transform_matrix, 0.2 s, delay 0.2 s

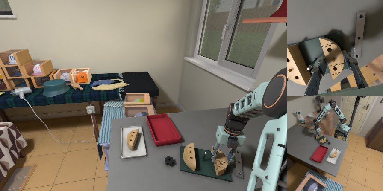R 488 -220 1011, 0 -1 -100, -18 -98 1, 53. Base. Camera 12 140 1602, 89 5 -46, 6 -100 0
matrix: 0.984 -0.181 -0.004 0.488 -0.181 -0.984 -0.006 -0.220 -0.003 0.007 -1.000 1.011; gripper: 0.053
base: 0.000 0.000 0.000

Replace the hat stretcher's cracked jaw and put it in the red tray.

matrix: 0.985 -0.172 -0.001 0.493 -0.172 -0.985 -0.007 -0.214 0.000 0.007 -1.000 1.074; gripper: 0.044
